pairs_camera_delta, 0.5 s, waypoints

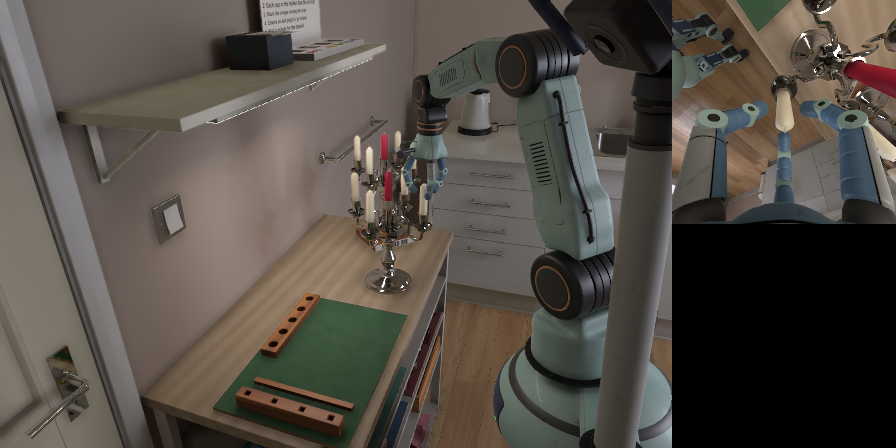R 230 -87 1242, 2 91 42, -4 -42 91, 42, tips 0 -29 146, 25 15 146, -25 15 146. Base. Camera 775, -4 -90 -43

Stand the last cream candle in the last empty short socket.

position x=+46 y=-21 z=+0 grip=+3 thumb thumb_x=+0 thumb_y=-2 thumb_z=+0 index index_x=+2 index_y=+1 index_z=+0 middle middle_x=-2 middle_y=+1 middle_z=+1 | base forward=+0 left=+0 turn_left=+0.0
